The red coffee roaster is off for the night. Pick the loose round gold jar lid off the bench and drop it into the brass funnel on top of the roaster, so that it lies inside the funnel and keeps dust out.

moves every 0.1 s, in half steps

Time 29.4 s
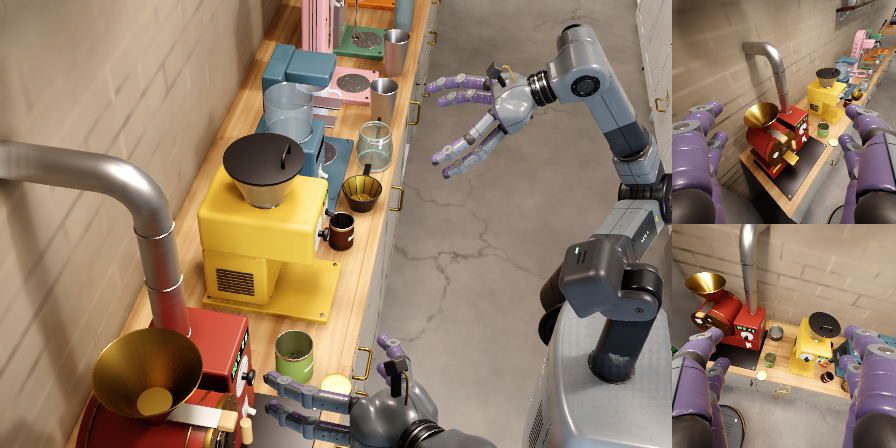C544 R554726553417554511500482598151t522413676i522587676m478587676r478413676e668776564 L505724413446535577584518551151t522588676i522412676m478412676r478588676e542794311

Rt500501500i500499500m500499500r500501500
R493512498t500509500i500491500m500491500r500509500
R480532499t500512500i500488500m500488500r500512500
R467554497497498499500t500511500i500489500m500489500r500511500
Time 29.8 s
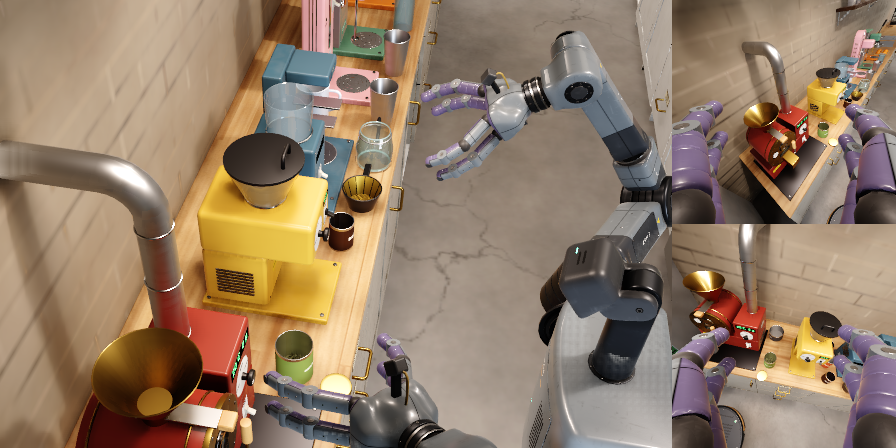C544 R551731553417554510500482598135t522423676i522577676m478577676r478423676e669777563 L505724413446535577584518551151t522588676i522412676m478412676r478588676e542794311

R458572496t500508499i500490499m500490499r500510499
R452586497497498499500t500505500i500489500m500489500r500511500
R449594495496498500500t500505500i500489500m500489500r500511500
R451598495496496500500t500506500i500495500m500495500r500505500e523520475
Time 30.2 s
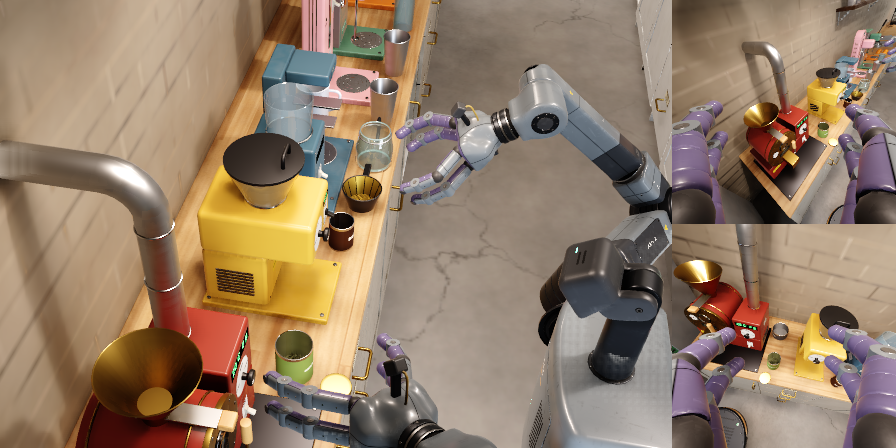C544 R540750552417556507498485599115t522430676i522565676m478565676r478435676e675781558 L505724413446535577584518551151t522588676i522412676m478412676r478588676e542794311

R455600493496496500500t500508500i500496500m500496500r500504500e519518476
R457602495496496500500t500499500e519514476
R460602496496496500500t500504501i500485500m500485500r500515500e518510478
R462604495495496498500t500501500i500499500m500499500r500501500e516506486
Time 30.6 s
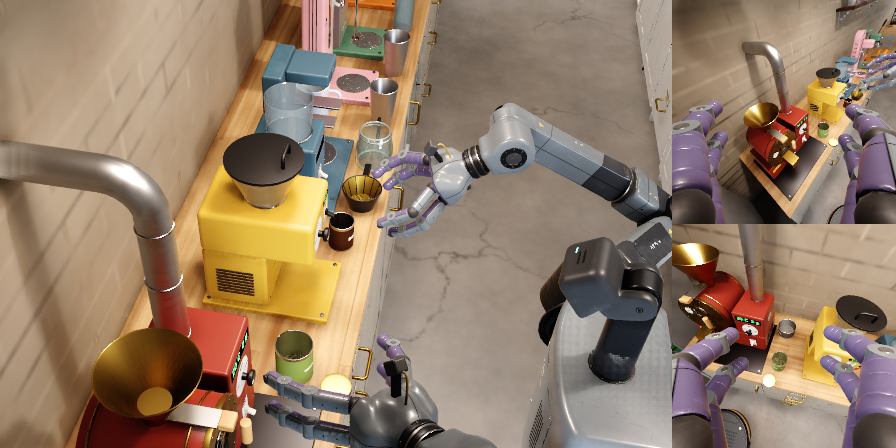C544 R531772551417556503495488599102t522435677i522557676m478557676r478443676e679785553 L505724413446535577584518551151t522588676i522412676m478412676r478588676e542794311

R464606496495496498500t500508500i500493500m500493500r500507500e508498488
R466606496495496498500t500502500i500506500m500506500r500494500e512496491
R470606494493496498500t500501500e504494494
R473608495e504494499
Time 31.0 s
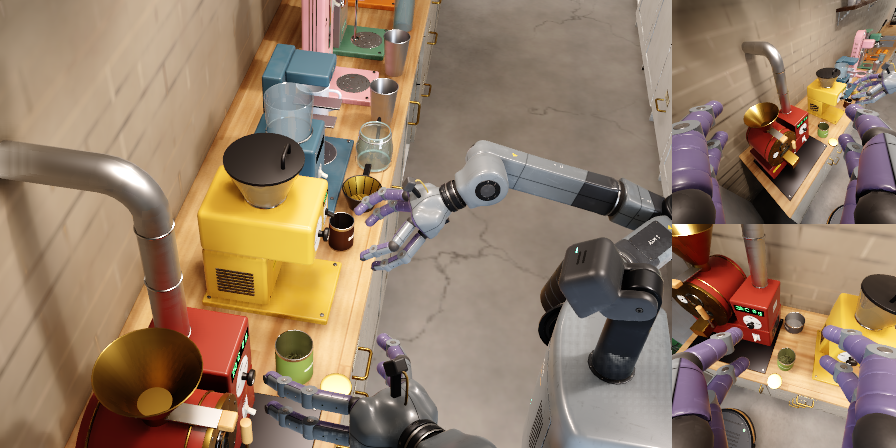C544 R524795549418557497492493599102t522438676i522560676m478560676r478440676e680784551 L505724413446535577584518551151t522588676i522412676m478412676r478588676e542794311

R475608496496496500500e495490504
R479608495495496498500e495492510
R482608496495496498500e490490514
R482612498495496498500e484496519
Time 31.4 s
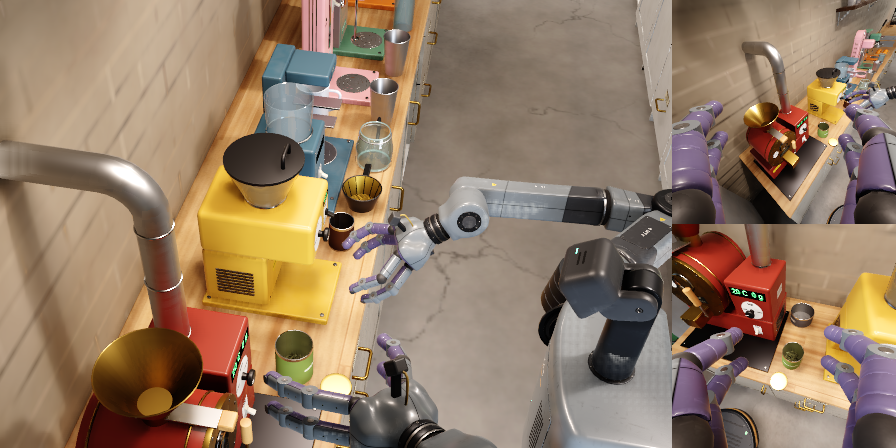C544 R519819548419558493489497599103t522438676i522561676m478561676r478439676e679782553 L505724413446535577584518551151t522588676i522412676m478412676r478588676e542794311

R484612497e479494523
R488612496497498499500e473496525
R492612496497498499500e471498526
R495612498497498499500e467502527
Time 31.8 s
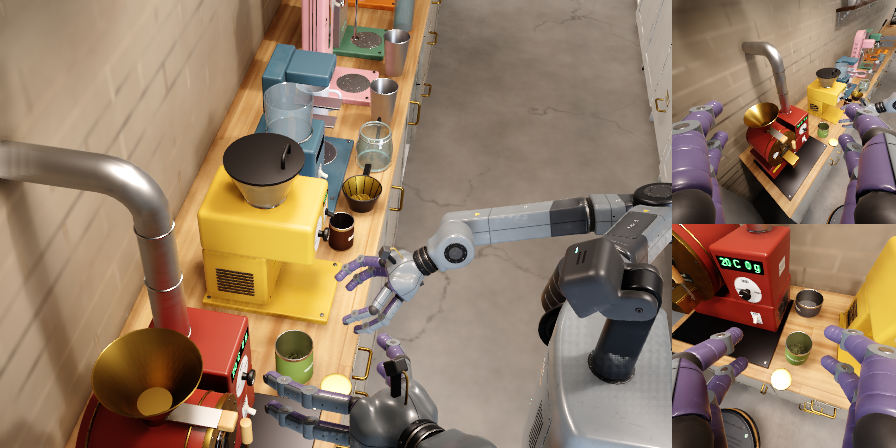C544 R516844547419558490487499599103t522438676i522561676m478561676r478439676e674782559 L505724413446535577584518551151t522588676i522412676m478412676r478588676e542794311

R497612497e462500531
R499612496e455500534
R499612496e449502536
R501612497e433488544
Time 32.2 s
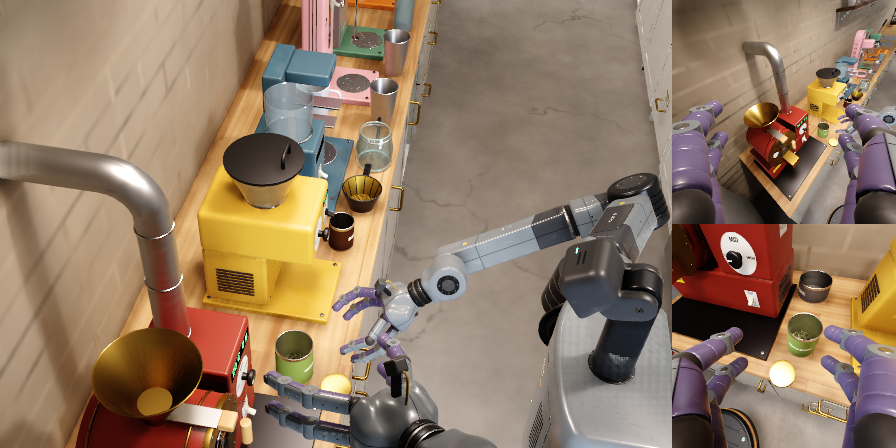C544 R515868545419558489487500599103t522438676i522561676m478561676r478439676e664782566 L505724413446535577584518551151t522588676i522412676m478412676r478588676e542794311

R505612496e410472557
R507602497e401470554
R506584500e407476541
R506564500e422490527
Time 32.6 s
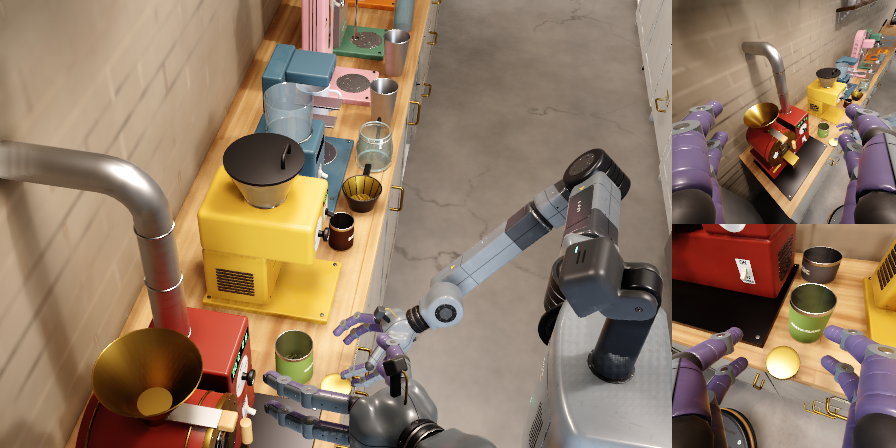C544 R517889545420558489486500599103t522438676i522561676m478561676r478439676e644776577 L505724413446535577584518551151t522588676i522412676m478412676r478588676e542794311

R506544498e447494518
R504524500
hold
R500500500
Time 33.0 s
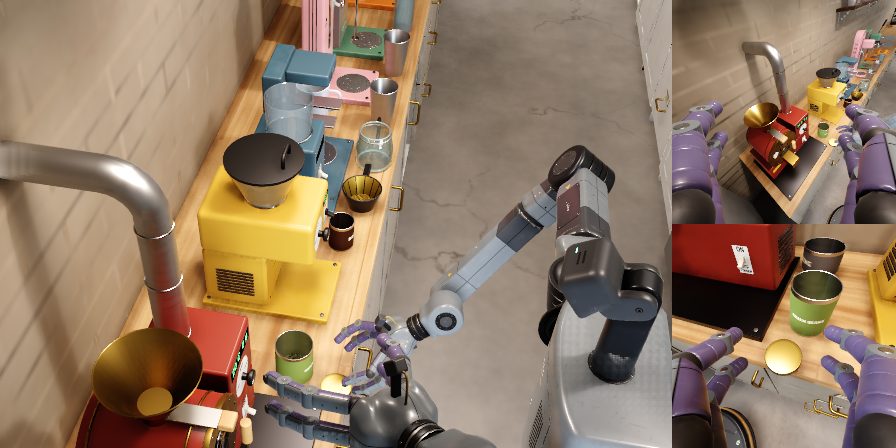C544 R517893544420558489487500599103t522438676i522561676m478561676r478439676e636776579 L505724413446535577584518551151t522588676i522412676m478412676r478588676e542794311

hold
Rt500503500
R489510500t500507500i500496500m500496500r500504500
R475524496
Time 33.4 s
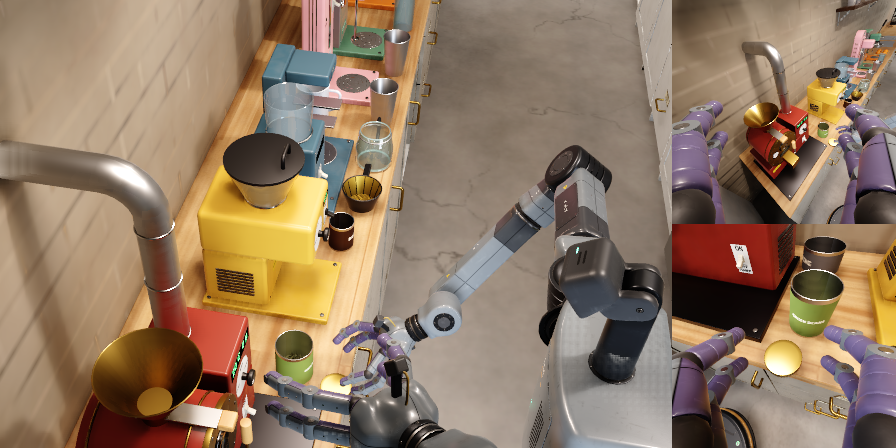C544 R516895544420559489487500599098t522443676i522560676m478560676r478441676e634776580 L505724413446535577584518551151t522588676i522412676m478412676r478588676e542794311

R467540493499500498500t500503500i500496500m500496500r500504500
R466550494i500496500m500496500r500504500e425522505
R472552493i500496500m500496500r500504500e437526502
R483546494t500501500i500496500m500496500r500504500e459530498
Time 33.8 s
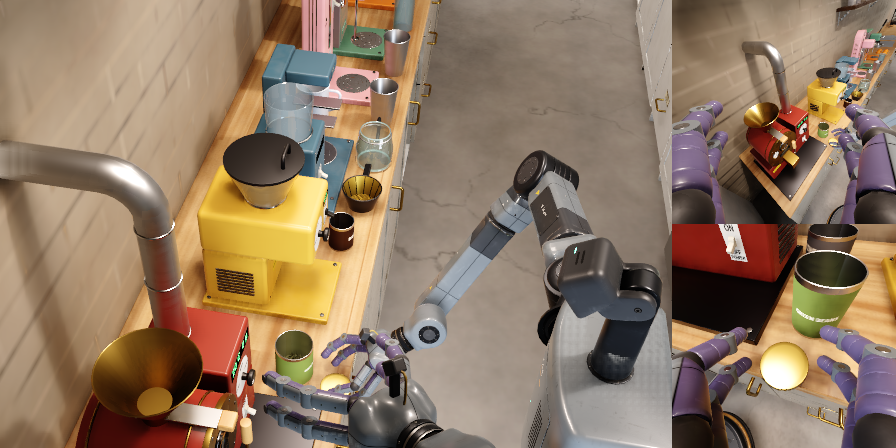C544 R509905543420559489486500599091t522444676i522555676m478555676r478445676e619781581 L504724413446535577584518551151t522588676i522412676m478412676r478588676e542793311

R490532497t500502500
R498520501t500499500i500499500m500499500r500501500
R498510501t500503500i500493500m500493500r500507500
Rt500502500i500499500m500499500r500501500
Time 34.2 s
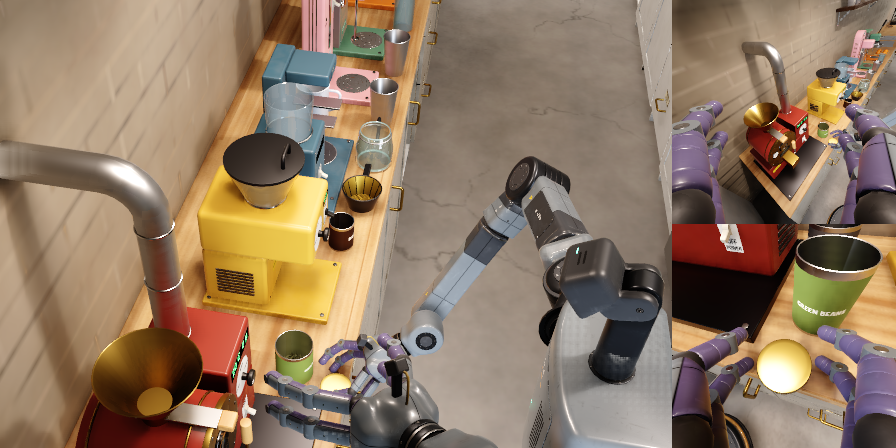C544 R508909543420559489487500599086t522446676i522551676m478551676r478449676e614784581 L505724413446535577584518551151t522588676i522412676m478412676r478588676e542793311

Rt500505499i500493499m500493499r500507499
Rt500500499i500499500m500499500r500501500
Rt500508500i500495500m500495500r500505500
Rt500505500i500495500m500495500r500505500
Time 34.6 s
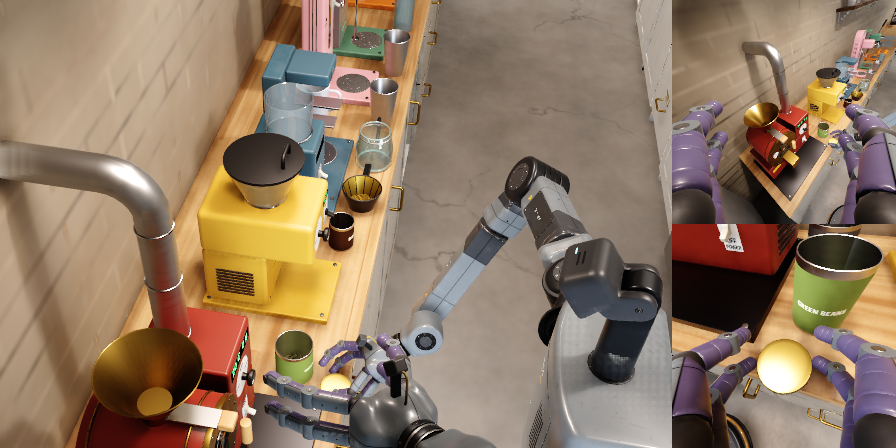C544 R508909543420559489487500599077t522451676i522547676m478548676r478453676e614784581 L505724413446535577584518551151t522588676i522412676m478412676r478588676e542794311

Rt500505500
Rt500505500i500496500m500501500r500500499
Rt500503500i500497500m500495500r500505500
Rt500507499i500490498m500488498r500512498
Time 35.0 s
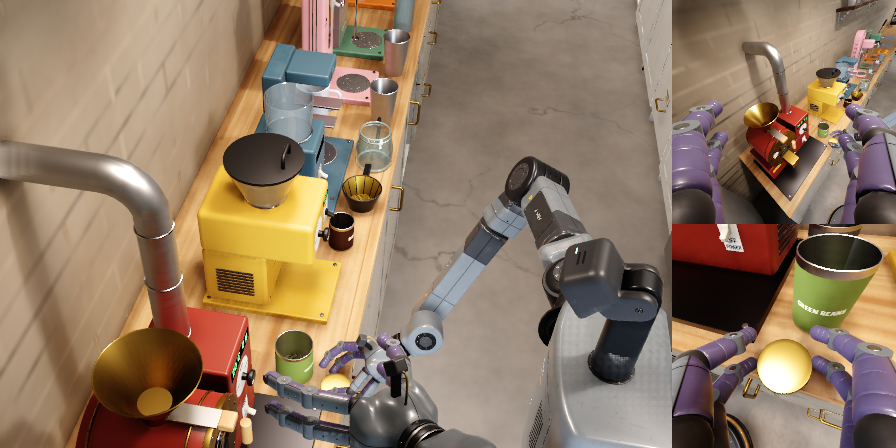C544 R508909543420559489487500599066t522457676i522542676m478547676r478454676e614784581 L505724413446535577584518551151t522588676i522412676m478412676r478588676e542794311

Rt500511498i500483497m500479497r500521497
Rt500512498i500482496m500477496r500522496
R500490500t500497501i500507501m500496500r500503500
R500474500t500492502i500513503r500504501
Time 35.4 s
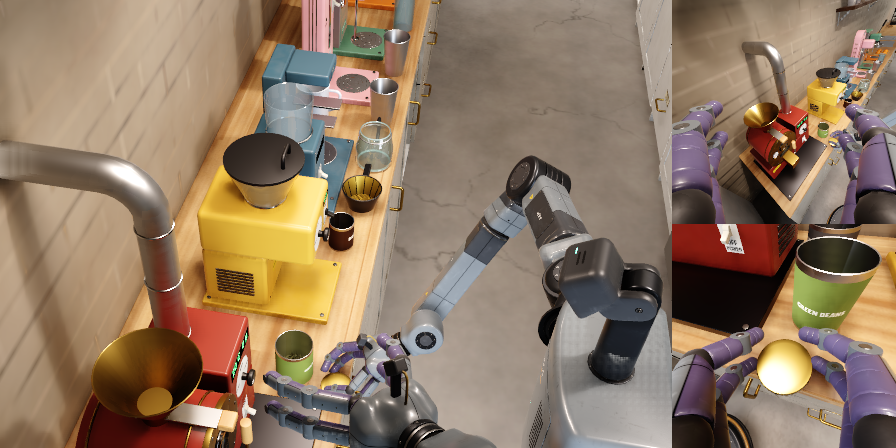C544 R508908543420559489487500599049t522464675i522532674m478546676r478454676e615784581 L505724413446535577584518551151t522588676i522412676m478412676r478588676e542794311

R500454500m500495500
R500436500i500506501m500494500r500506500
R498434501m500493500r500507500
R500444500m500492500r500508499
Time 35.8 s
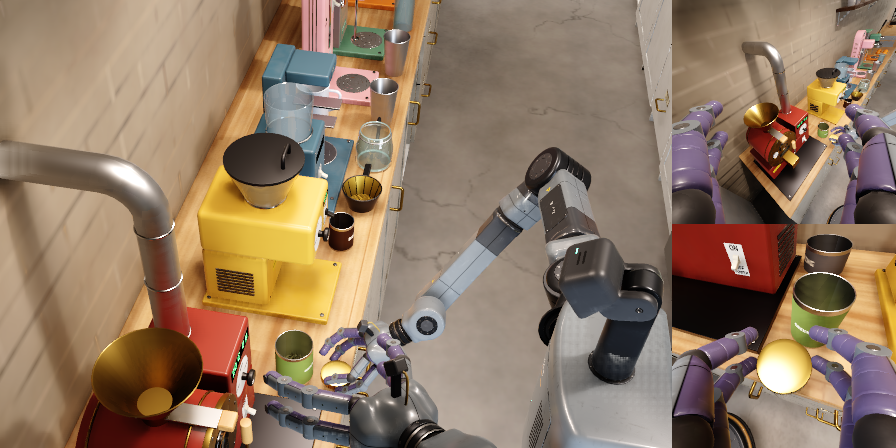C544 R508895543420559489487500599064t522458676i522542676m478546676r478454677e624779581 L505724413446535577584518551151t522588676i522412676m478412676r478588676e542794311

R499462498r500509499
Rm500491499
Rm500490499r500510499
R498500501
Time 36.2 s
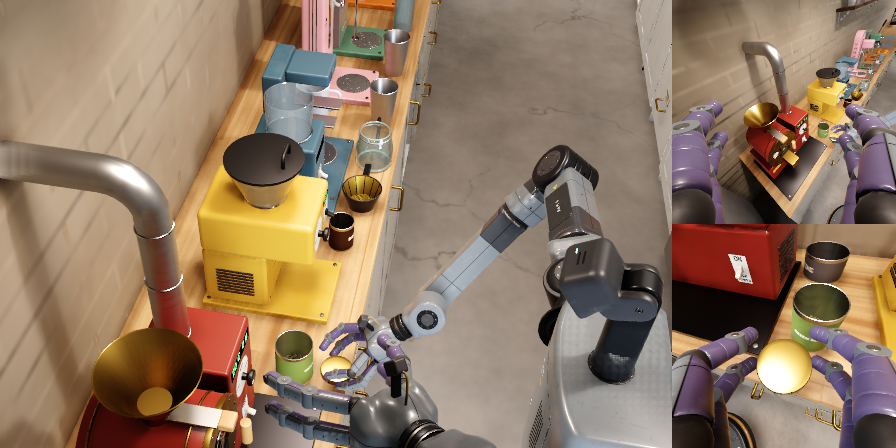C544 R508892543420559489487500599065t522458676i522542676m478546677r478454676e628777581 L505724413446535577584518551151t522588676i522412676m478412676r478588676e542794311

Rm500489499r500511499
Rm500488498r500512498
R502498499
R500480500m500487498r500513498
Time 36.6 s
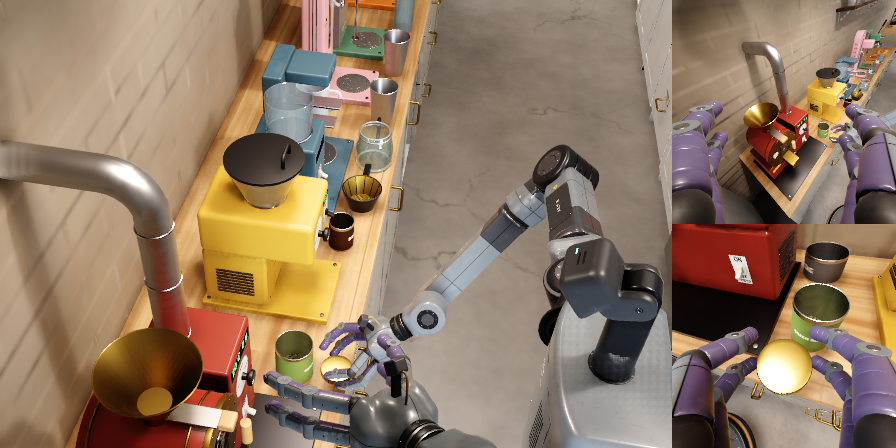C544 R508891543420559489487500599065t522458676i522542676m478545676r478455676e628777581 L505724413446535577584518551151t522588676i522412676m478412676r478588676e542794311

R500458500r500513498
R500434500500498500500m500486498r500514498
R502416499500496500500
R500402500498496501500m500485498r500515498
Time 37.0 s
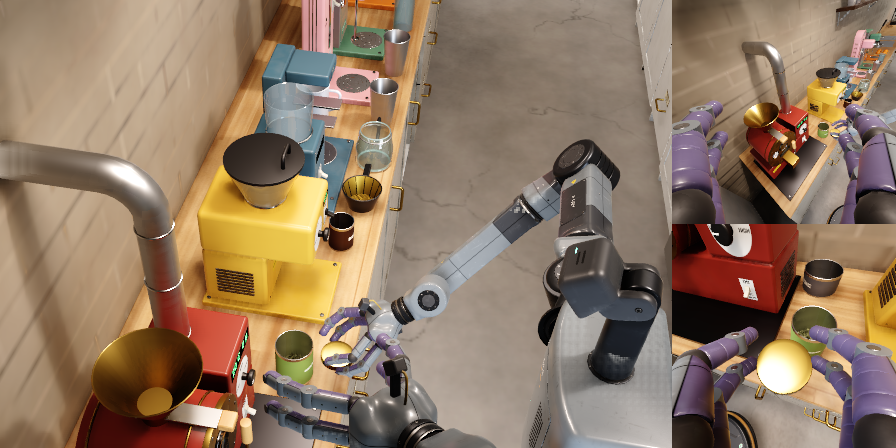C544 R508876543420559488485500599065t522458676i522542676m478545676r478455676e638772579 L505724413446535577584518551151t522588676i522412676m478412676r478588676e542794311

R500396500498494501500m500484497r500516497
R499392498500494500500
R497392499501494502500m500483497r500517497
R497390497500494500500e541448478
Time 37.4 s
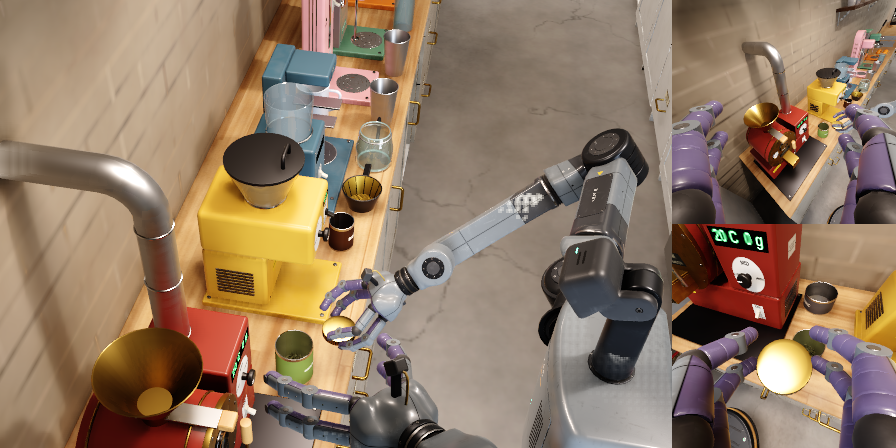C544 R508852543421559485481500598065t522458676i522542676m478545676r478455676e649761575 L505724413446535577584518551151t522588676i522412676m478412676r478588676e542794311

R496388500500492500500m500482497r500518497e540452476
R499392498498492501500
R499392498499492503500m500481497r500519497
R498392501499492503500
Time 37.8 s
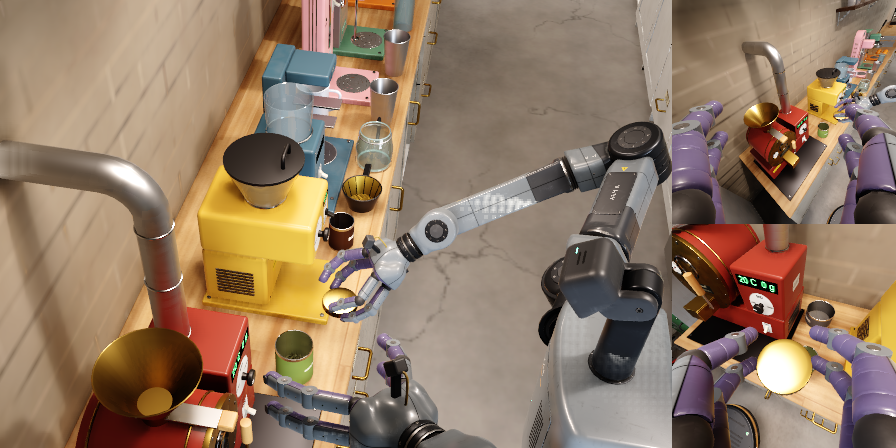C544 R508828543422559480475500597065t522458676i522542676m478545676r478455676e658752569 L505724413446535577584518551151t522588676i522412676m478412676r478588676e542794311

R496392501498492501500m500480497r500520497
R496392500500492500500m500480496r500520496
R495394498501492502500m500479496r500521496
R493394494499492503500
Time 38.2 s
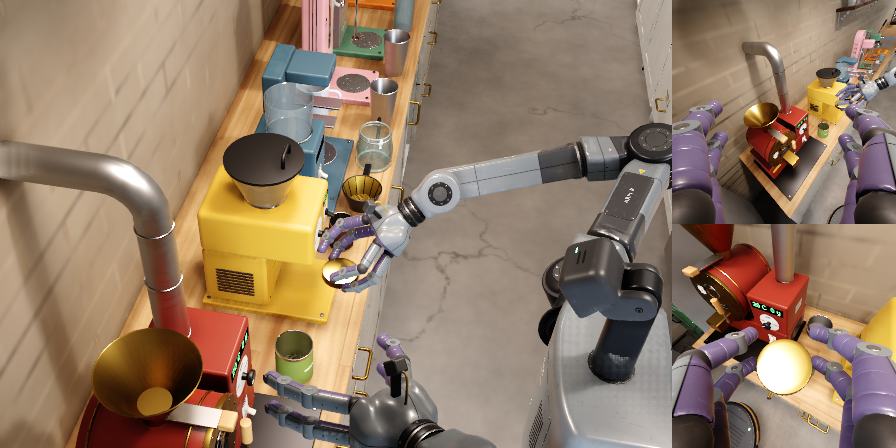C544 R508805543423559476470500595065t522458676i522542676m478545676r478455676e663750565 L505724413446535577584518551151t522588676i522412676m478412676r478588676e542794311

R488394492498492501500m500478496r500522496
R481396484498492501500
R473400478501490502500m500477496
R463406469501490502500r500523496
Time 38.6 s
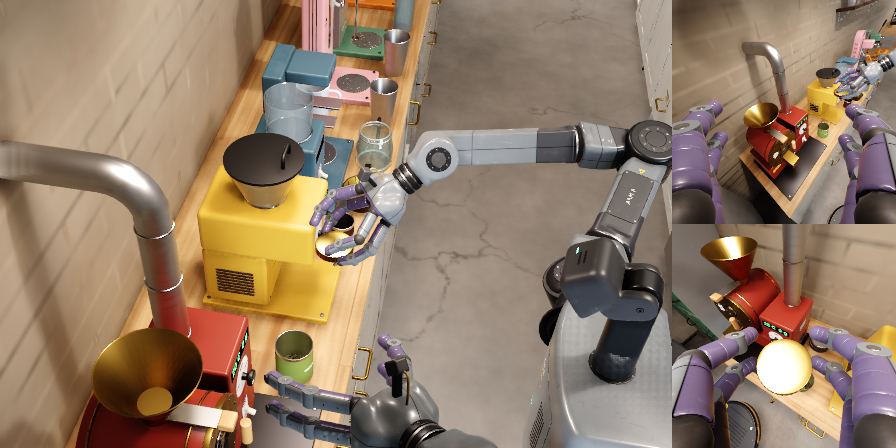C544 R503782538424558471464500593065t522458676i522542676m478545676r478455676e660750567 L505724413446535577584518551151t522588676i522412676m478412676r478588676e542794311

R454414457498492501500m500476495
R450430451498492501500r500524496
R446444446500492500500m500475495
R447460449501494502500r500525495
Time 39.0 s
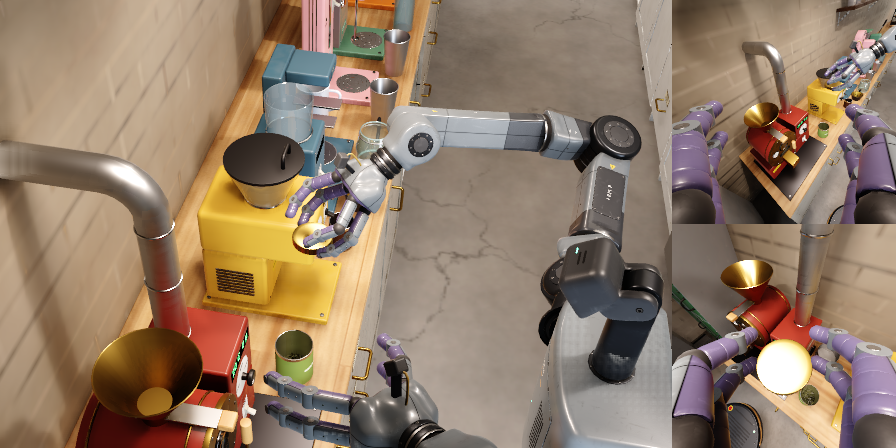C544 R492768527426558466458500591065t522458676i522542676m478545676r478455676e643754576 L505724413446535577584518551151t522588676i522412676m478412676r478588676e542793311

R457476459501496502500m500474495e419542528
R465486464499496503500r500526495e424550520
R469490469m500473495e417574518
R467490470501498502500r500527495e406586512
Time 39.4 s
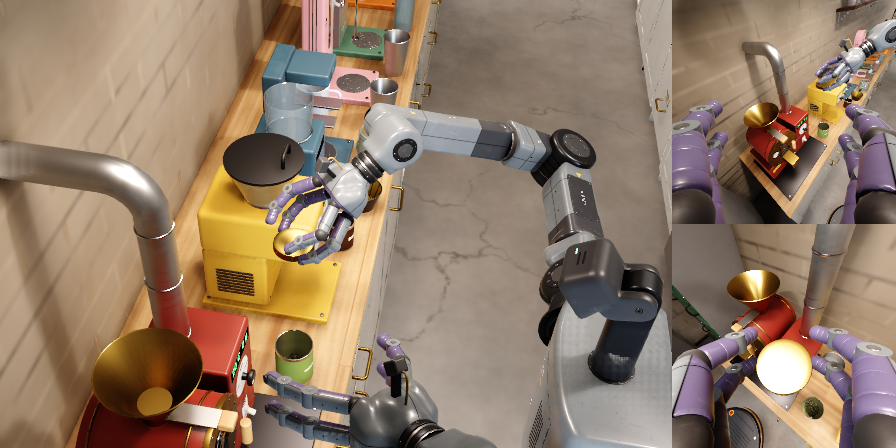C544 R484765520427558464456500590065t522458676i522542676m478545676r478455676e624767581 L505724413446535577584518551151t522588676i522412676m478412676r478588676e542793311

R457492460500496500500m500472494e389582501
R446498447500496500500r500528495
R436502438500496500500
R432504432500494500500m500471494r500529494
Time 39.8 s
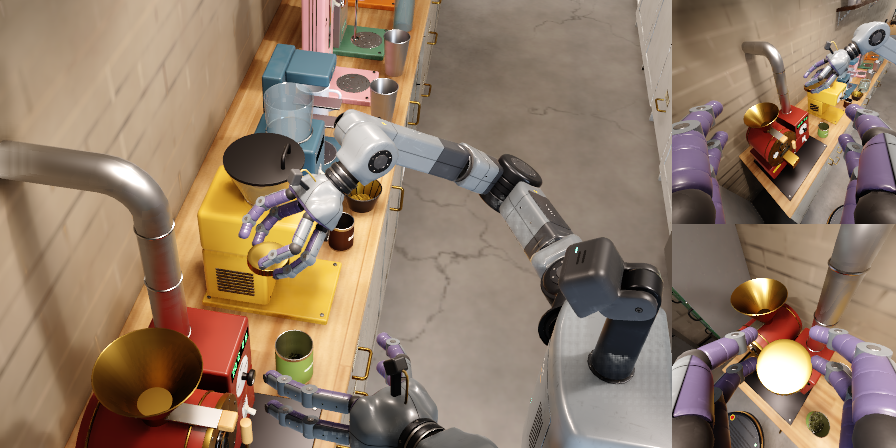C544 R472765508428558461453501588065t522458676i522542676m478545676r478455676e599783580 L505724413446535577584518551151t522588676i522412676m478412676r478588676e542793311

R427504425501494502500
R426504423501494502500m500470494
R427504425501494502500r500530494
R425506425499496503500m500470493
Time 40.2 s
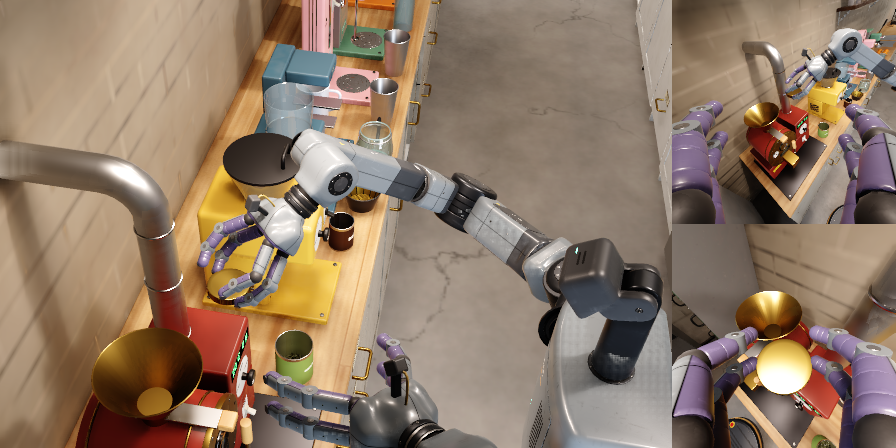C544 R455766491430558457448500585065t522458676i522542676m478544676r478455676e575788571 L505724413446535577584518551151t522588676i522412676m478412676r478588676e542793311

R423508426499496503500m500469493r500531493
R423508426501496502500
R423508426501496502500m500468493r500532493
R426512427499498503500
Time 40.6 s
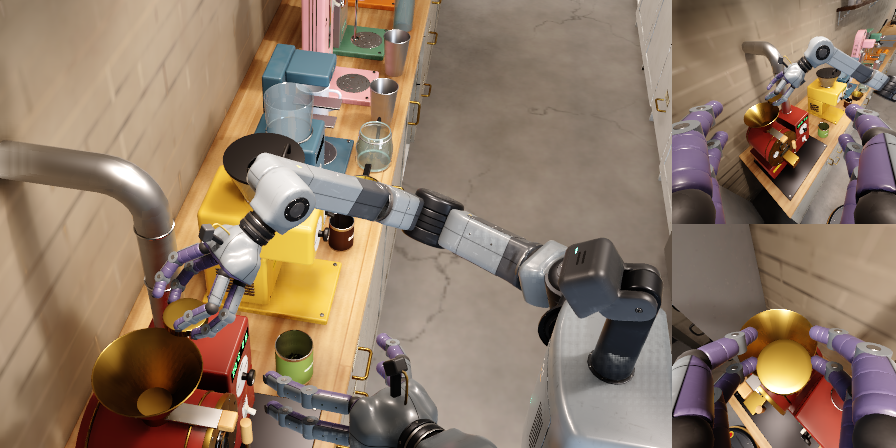C544 R438767475432558455445500584065t522458676i522542676m478544676r478455676e557787558 L505724413446535577584518551151t522588676i522412676m478412676r478588676e542793311

R432522432
R443540444499500503500m500467492r500533492
R457554460
R473562480r500534492
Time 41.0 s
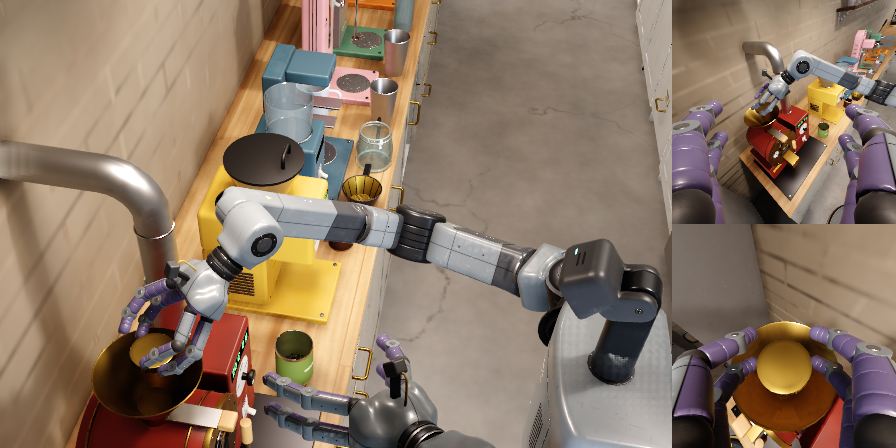C544 R426777463432558455445500583065t522458676i522542676m478544676r478455676e548788548 L505724413446535577584518551151t522588676i522412676m478412676r478588676e542793311

R486560492m500466492
R495552498
R498540501m500465492r500535492
R500530500r500535491
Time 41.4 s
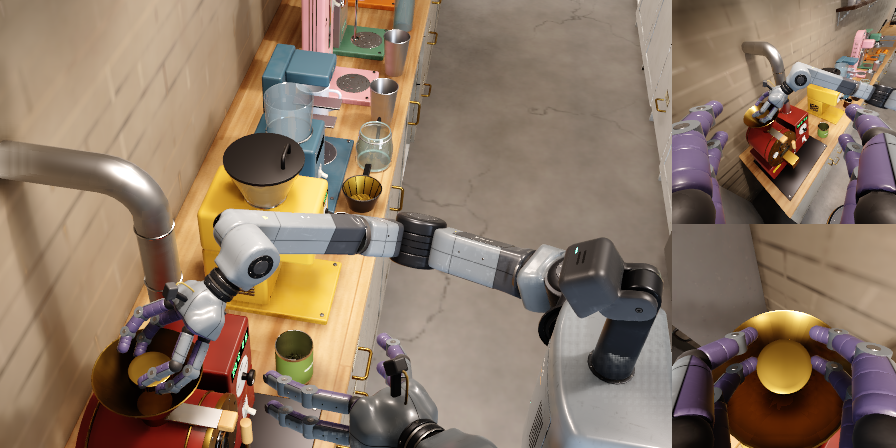C544 R425787462431557455445500584065t522458676i522542676m478544676r478455676e549793548 L505724413446535577584518551151t522588676i522412676m478412676r478588676e542793311

R500518500m500465491r500536491
Rm500464491
hold
Rr500537491
Rm500463491r500537490
hold
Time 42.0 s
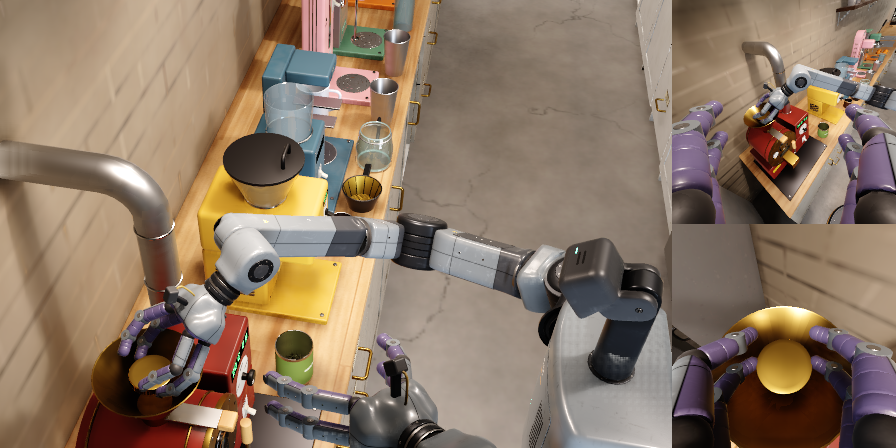C544 R425789462431557455445500584065t522458676i522542676m478544676r478456676e550794548 L505724413446535577584518551151t522588676i522412676m478412676r478588676e542793311

Rt500498500i500502500m500465491r500536491
R499502496
R498506494t500497500i500503500r500535491
Rt500491500i500509500m500473494r500528493
R499502498m500474494r500526494
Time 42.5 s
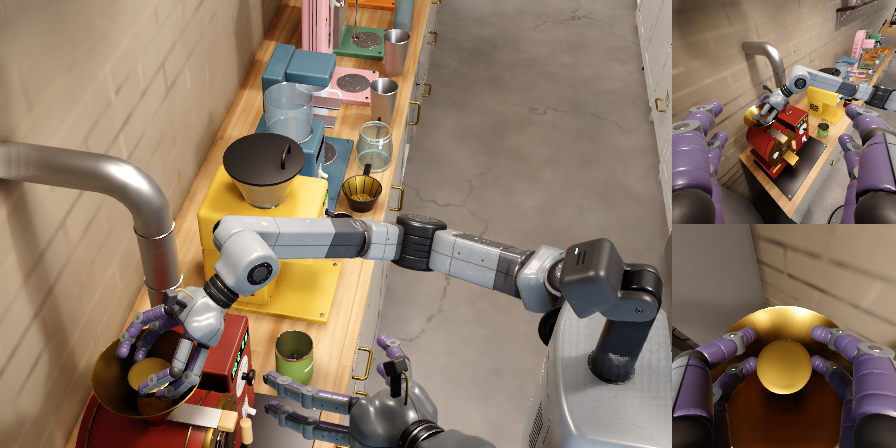C544 R424789461431557455445500584072t522454676i522545676m478544676r478455676e549794548 L505724413446535577584518551151t522588676i522412676m478412676r478588676e542793311

Rm500476495r500525494
Rm500477495r500524495
Rm500478495r500522495
Rm500479496r500521495
Rm500481496r500519496
Rm500482496r500518496
Rm500483497r500517497
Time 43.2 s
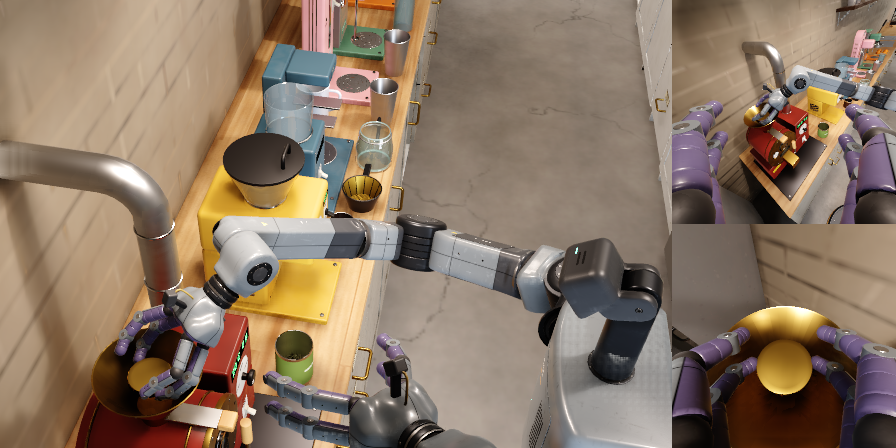C544 R424789461431557455445500584084t522448676i522552676m478545675r478454675e549794547 L505724413446535577584518551151t522588676i522412676m478412676r478588676e542793311

Rm500485497r500515497
Rm500486498r500514498
Rm500487498r500512498
Rm500488499r500511499
Rm500490499r500510499
Rm500491499r500509499
Rm500492499r500507499
Rm500494499r500506500
Rm500495500r500505500
Rm500496500r500504500
Rm500497500r500503500
Rm500498500r500502500
Rm500499500r500501500
Rm500501500r500499500
Rm500501500
R505486502m500502500r500498500
R511472507m500503500r500497500
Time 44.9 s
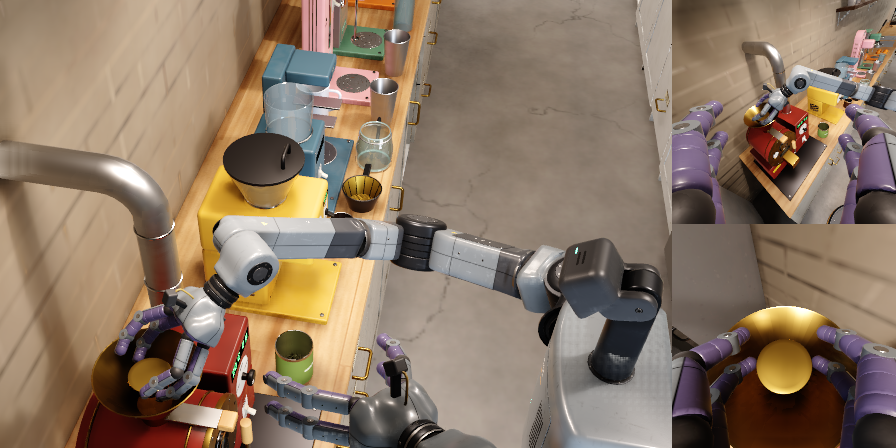C544 R425789461431557455445500584084t522448676i522552676m478547676r478452676e549794548 L505724413446535577584518551151t522588676i522412676m478412676r478588676e542793311

R519454512m500504500r500496500
R529444519t500499500i500502500m500505500r500495500
R542436527t500490500i500510500m500512500r500488500
R552438536t500488500i500512500m500513500r500487500
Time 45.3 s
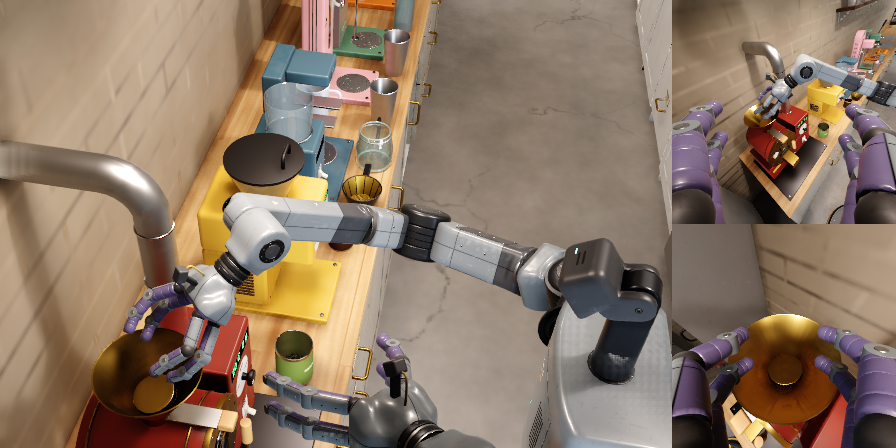C544 R431777465431557455445500584089t522446676i522554676m478554676r478446676e551790552 L505724413446535577584518551151t522588676i522412676m478412676r478588676e542794311

R560442540
R565448542
R562458541
R556466537
